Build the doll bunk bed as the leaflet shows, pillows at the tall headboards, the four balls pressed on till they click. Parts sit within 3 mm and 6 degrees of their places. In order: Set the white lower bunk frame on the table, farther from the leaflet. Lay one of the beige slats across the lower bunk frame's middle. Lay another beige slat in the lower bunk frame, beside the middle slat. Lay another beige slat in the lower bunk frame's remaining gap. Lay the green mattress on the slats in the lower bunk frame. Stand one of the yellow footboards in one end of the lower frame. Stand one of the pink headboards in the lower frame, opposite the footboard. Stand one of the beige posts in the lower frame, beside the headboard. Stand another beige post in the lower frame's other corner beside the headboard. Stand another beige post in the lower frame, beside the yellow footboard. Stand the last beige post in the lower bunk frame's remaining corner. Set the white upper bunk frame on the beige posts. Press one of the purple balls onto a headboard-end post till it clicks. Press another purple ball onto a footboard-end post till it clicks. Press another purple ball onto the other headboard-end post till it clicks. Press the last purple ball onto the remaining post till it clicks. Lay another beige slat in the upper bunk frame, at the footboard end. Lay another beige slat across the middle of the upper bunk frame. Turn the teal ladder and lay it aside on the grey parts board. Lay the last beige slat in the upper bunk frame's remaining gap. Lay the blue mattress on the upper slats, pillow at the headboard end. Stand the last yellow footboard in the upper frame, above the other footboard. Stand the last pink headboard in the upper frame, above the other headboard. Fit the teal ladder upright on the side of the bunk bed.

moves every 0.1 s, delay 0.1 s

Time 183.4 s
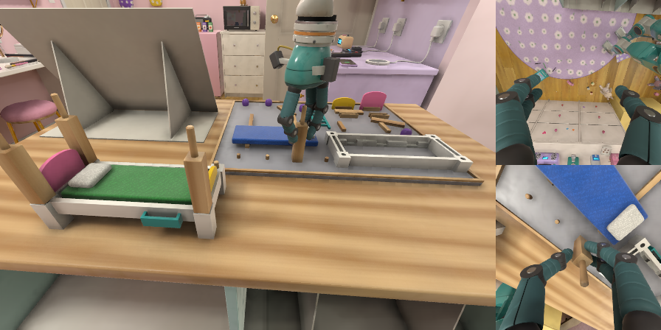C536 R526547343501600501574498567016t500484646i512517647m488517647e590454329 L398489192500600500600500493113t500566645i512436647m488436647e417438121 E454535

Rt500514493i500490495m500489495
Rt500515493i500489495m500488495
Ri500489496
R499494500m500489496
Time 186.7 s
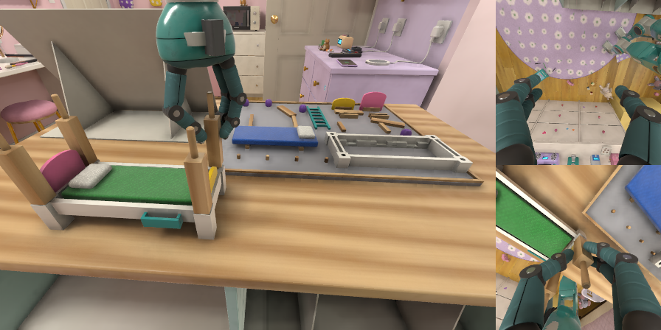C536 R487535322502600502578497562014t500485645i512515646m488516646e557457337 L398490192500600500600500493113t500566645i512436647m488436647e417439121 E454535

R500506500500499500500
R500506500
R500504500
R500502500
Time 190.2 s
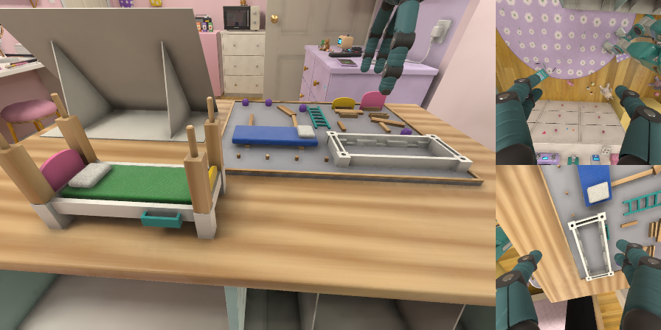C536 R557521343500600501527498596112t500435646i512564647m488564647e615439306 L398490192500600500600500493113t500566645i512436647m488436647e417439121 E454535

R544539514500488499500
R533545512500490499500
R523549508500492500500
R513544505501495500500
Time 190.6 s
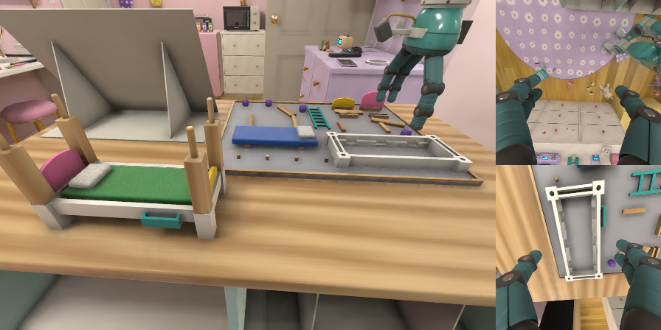C536 R574539349501600500510500599112t500435646i512564647m488564647e618439303 L398490192500600500600500493113t500566645i512436647m488436647e417439121 E454535

R505532502501497500500
R501517500
hold
hold
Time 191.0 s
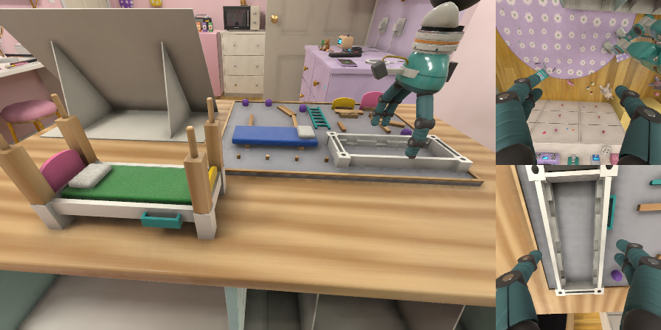C536 R576550349501600501506499600112t500435646i512564647m488564647e614442308 L398490192500600500600500493113t500566645i512436647m488436647e417439121 E454535

hold
R500508499
R501516498499500500500
R501518498
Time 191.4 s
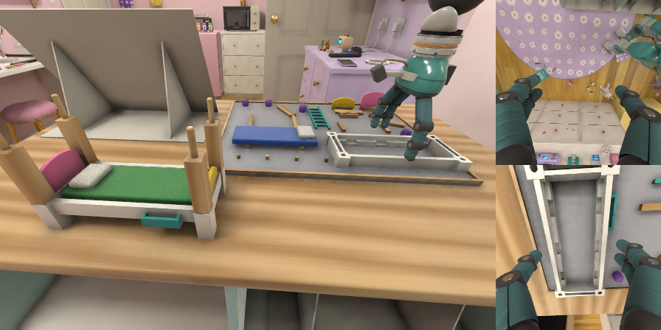C536 R577552349501600501506499600112t500435646i512564647m488564647e614442309 L398490192500600500600500493113t500566645i512436647m488436647e417439121 E454535

R500515500
R500509500
R500503500
hold
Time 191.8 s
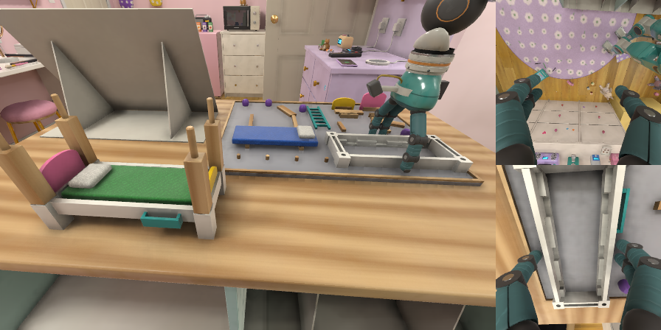C536 R577558349501600500506500600112t500435646i512564647m488564647e612444312 L398490192500600500600500493113t500566645i512436647m488436647e417439121 E454535

hold
Rt500506500i500495500m500496500
hold
Ri500495500m500496500
Ri500495500m500496500
Rt500501500i500495500m500496500
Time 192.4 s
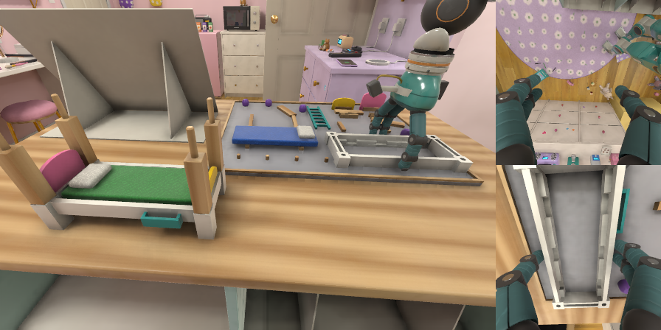C536 R577558349501600500506500600101t500441646i512558647m488559647e611444312 L398490192500600500600500493113t500566645i512436647m488436647e417439121 E454535

Rt500502500i500495500m500496500
Rt500503500i500495500m500496500
Rt500503500i500499500m500496500
Rt500498500m500495500
Rt500501500i500498500m500499500
Rt500512501i500490501m500493501
Rt500525500i500482501m500484501
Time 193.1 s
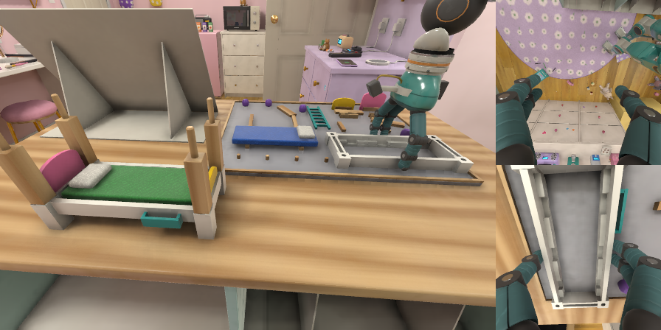C536 R577558349501600500506500600097t500441646i512555646m488554647e611444312 L398490192500600500600500493113t500566645i512436647m488436647e417439121 E454535

Rt500532498i500476499m500478499
R500493500
R500480500500501500500t500531498i500475499m500476499
R496464499500506500500
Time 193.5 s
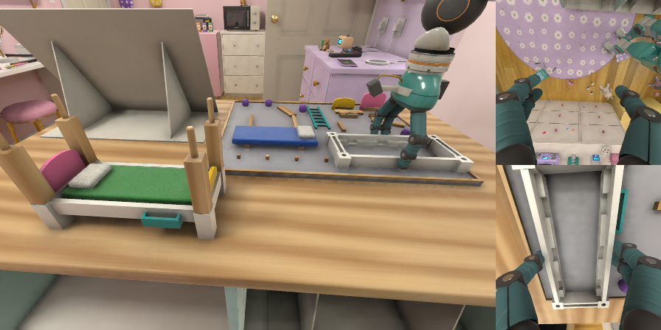C536 R577557349501600500506500600092t500444646i512553647m488553647e612444311 L398490192500600500600500493113t500566645i512436647m488436647e417439121 E454535

R491450497500513500500e515489477
R483445494499519500500e514492478
R474447491499525500500
R467455489499528500500
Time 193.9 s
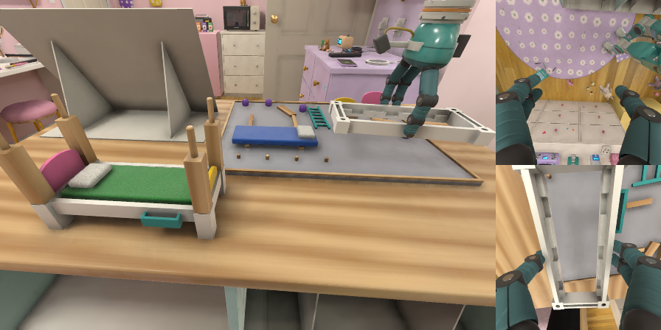C536 R573537348500600500524500597092t500444646i512553647m488553647e617439303 L398489192500600500600500493113t500566645i512436647m488436647e417438121 E454535

R464466488499529500500
R471478490499522500500
R486490495499511500500
hold
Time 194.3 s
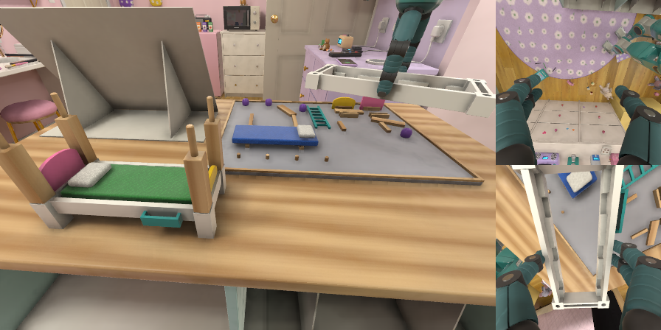C536 R559522343501600500559500581092t500444646i512553647m488553647e617438303 L398489192500600500600500493113t500566645i512436647m488436647e417438121 E454535

hold
hold
hold
R484494496500511500500
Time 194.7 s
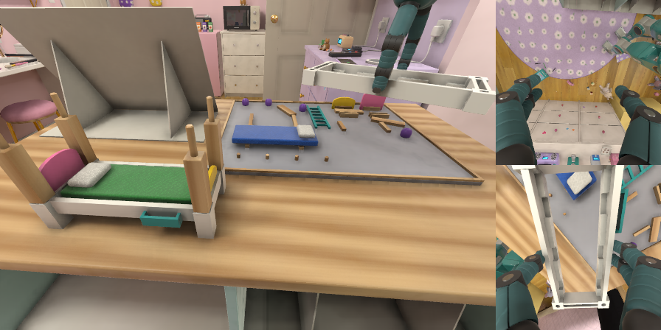C536 R558521343500600500561500579092t500444646i512553647m488553647e617438304 L398489192500600500600500493113t500566645i512436647m488436647e417438121 E454535

R468487490499524500500
R460486487499530500500
R458488487500532500500
R457490486500533500500
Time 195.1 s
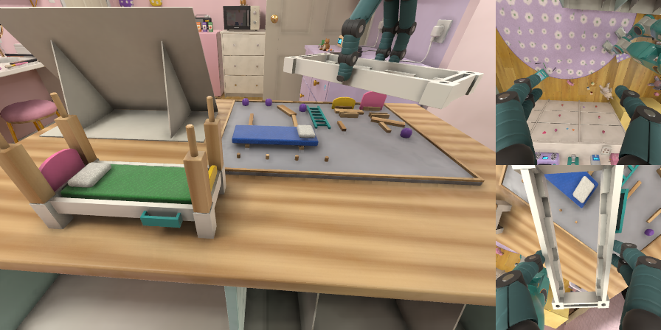C536 R545516339500600499584500554092t500444646i512553647m488553647e612439309 L398489192500600500600500493113t500566645i512436647m488436647e417438121 E454535

R456492486499534500500
R456494487499534501500
R455496487500534501500e465505526
R456497486500534500500e461504524
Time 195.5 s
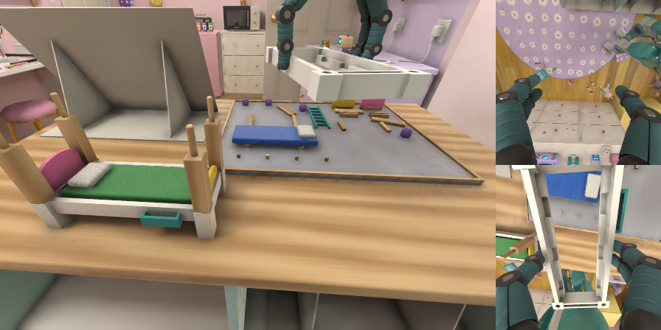C536 R525513333499600500600501507092t500444646i512553647m488553647e601443321 L398489192500600500600500493113t500566645i512436647m488436647e417438121 E454535

R456498486500533500500e459504522
R456501486499533500500e457505520
R456499487499534501500
R456499486500534501500
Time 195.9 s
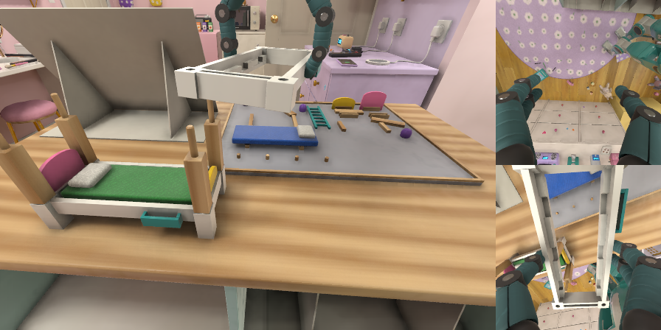C536 R506513327499600500591501458092t500444646i512553647m488553647e583445330 L398489192500600500600500493113t500566645i512436647m488436647e417439121 E454535

R456499486500533500500
R456499486500533500500
R456500486500534500500
R456500487500534500500
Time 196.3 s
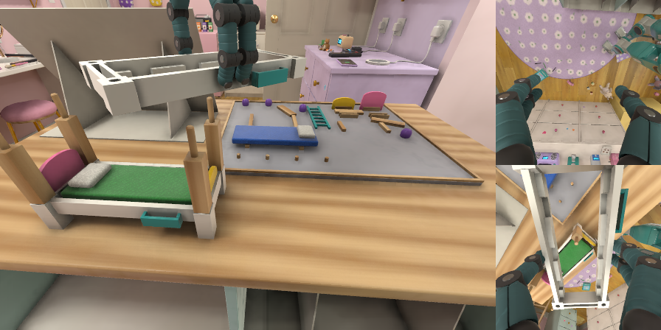C536 R487513321499600501559501419092t500444646i512553647m488553647e562447335 L398489192500600500600500493113t500566645i512436647m488436647e417438121 E454535

R456500487500533500500e453498496
R457500486500533501500
R459501487500531501500
R469509490500524500500
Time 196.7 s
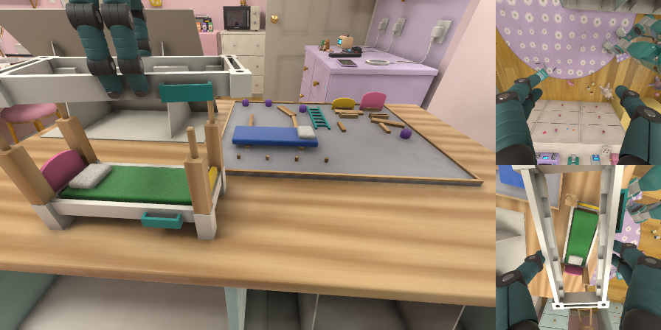C536 R468514316500600502514502401092t500444646i512553647m488553647e542447334 L398490192500600500600500493113t500566645i512436647m488436647e417439121 E454535

R480512494500516500500
R491509498500508501500
R498503500
hold
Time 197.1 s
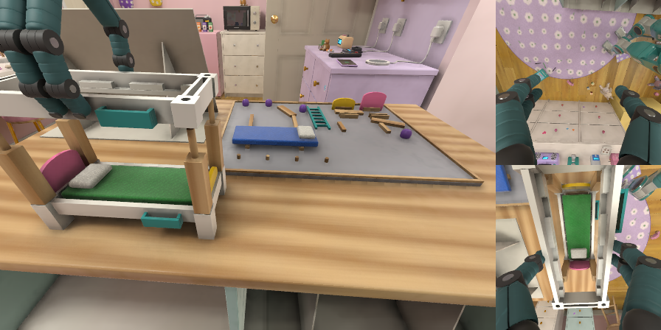C536 R460517314500600501493501400092t500444646i512553647m488553647e532449332 L398490192500600500600500493113t500566645i512436647m488436647e417439121 E454535

hold
R500502500500500499500
R500504501499501498500
R500506501
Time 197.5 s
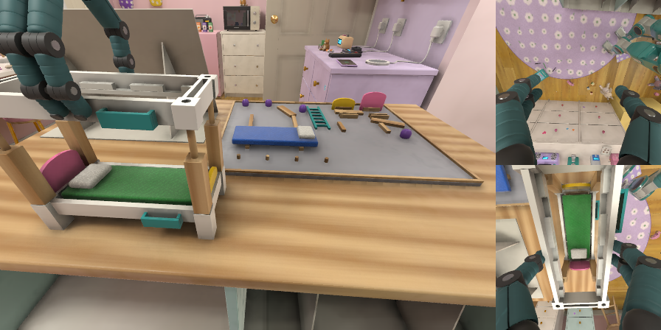C536 R460518314501600501493501400092t500444646i512553647m488553647e532449332 L398490192500600500600500493113t500566645i512436647m488436647e417439121 E454535

R500505501
R500503500
hold
hold
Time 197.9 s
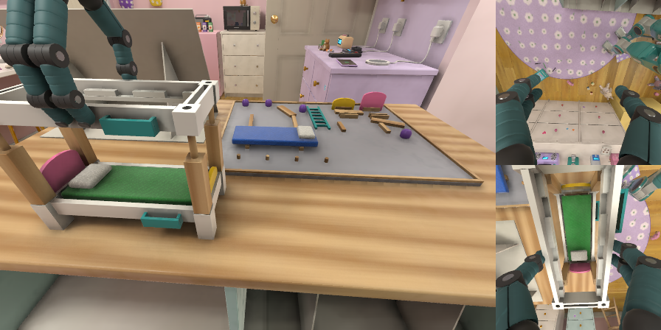C536 R460520314502600501493501400092t500444646i512553647m488553647e531450332 L398490192500600500600500493113t500566645i512436647m488436647e417439121 E454535

hold
R500504500
R500509500
R500512500
R499512500
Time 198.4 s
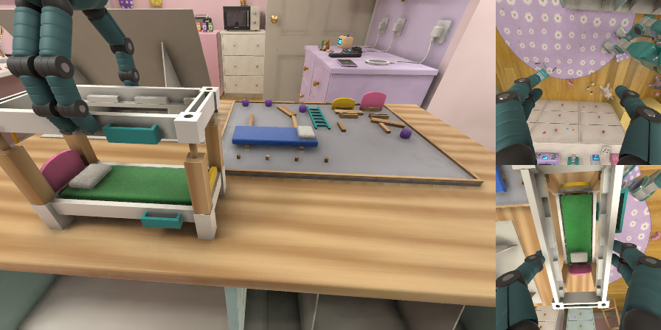C536 R460523314502600501493501400092t500444646i512553647m488553647e531451332 L398490192500600500600500493113t500566645i512436647m488436647e417439121 E454535

R500511500
R500510500
R500507500
R500505500
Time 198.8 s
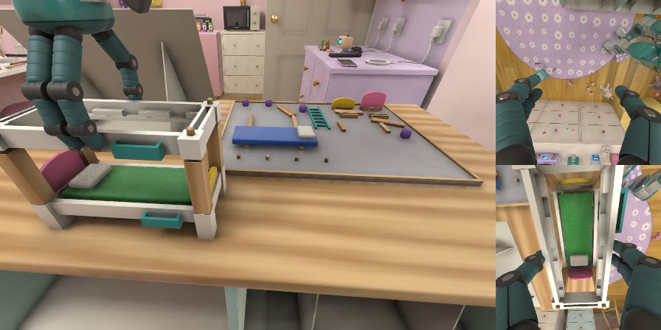C536 R460527314502600501493501400092t500444646i512553647m488553647e530454332 L398490192500600500600500493113t500566645i512436647m488436647e417439121 E454535

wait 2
R500501500t500524499i500481500m500482500
Rt500508500i500494500m500494500
R500500500t500499500i500501500m500501500
Rt500498500i500502500m500502500
